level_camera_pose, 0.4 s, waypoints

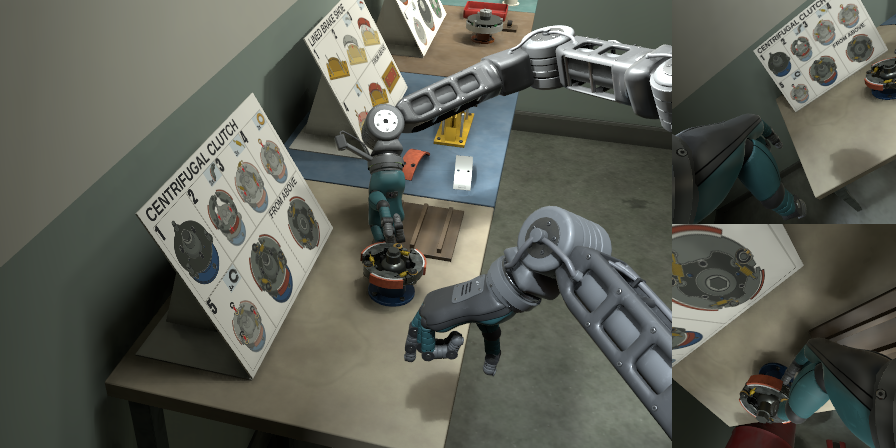R 93 735 1076, 10 12 -99, -1 99 12, 16, tips 15 25 124, 15 69 125, 6 43 74, -10 41 66. L 143 643 686, 0 100 0, 97 0 -24, 56, tips 15 2 124, 15 -95 126, 6 -44 74, -10 -40 66. Base. Camera 802, 0 55 84, 100 -1 0
R523684519510512401499599512016t500500500i500500500m500500500r500500500 L536661421500600500597500476056t500500500i500500500m500500500r500500500 B500500500

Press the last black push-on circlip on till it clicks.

R523683520510512401499599512001t500500501i502487497r500499500 L536661422500600499597500476055
